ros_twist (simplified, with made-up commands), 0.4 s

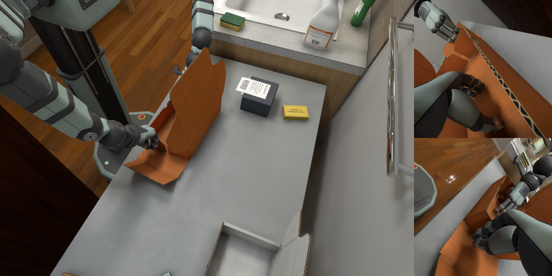R 381 -245 59, 8 -7 -99, 11 99 -6, 0, tips 12 36 104, 19 43 106, 3 43 105, -11 42 102. L 429 -44 15, 11 1 -99, -7 100 0, 63, tips 12 -3 105, 17 -80 105, 4 -78 105, -11 -79 102. Base. Camera 737 -546 773, -23 49 -84, 90 43 0

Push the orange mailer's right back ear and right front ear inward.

right_twist: {linear: {x: 0.036, y: 0.123, z: 0.004}, angular: {x: 0.00, y: 0.36, z: 0.00}}
right_gripper: {position: 0.000}
right_thumb: {thumb_x: 0.000, thumb_y: 0.000, thumb_z: 0.000}
right_index: {index_x: 0.000, index_y: 0.000, index_z: 0.000}
right_middle: {middle_x: 0.000, middle_y: 0.000, middle_z: 0.000}
right_ring: {ring_x: 0.000, ring_y: 0.000, ring_z: 0.000}
left_twist: {linear: {x: 0.000, y: 0.000, z: 0.000}, angular: {x: 0.00, y: 0.00, z: 0.00}}
left_gripper: {position: 0.064}
left_thumb: {thumb_x: 0.000, thumb_y: 0.000, thumb_z: 0.000}
left_index: {index_x: 0.000, index_y: 0.000, index_z: 0.000}
left_middle: {middle_x: 0.000, middle_y: 0.000, middle_z: 0.000}
left_ring: {ring_x: 0.000, ring_y: 0.000, ring_z: 0.000}
cmd_vel: {linear: {x: 0.000, y: 0.000}, angular: {z: 0.000}}
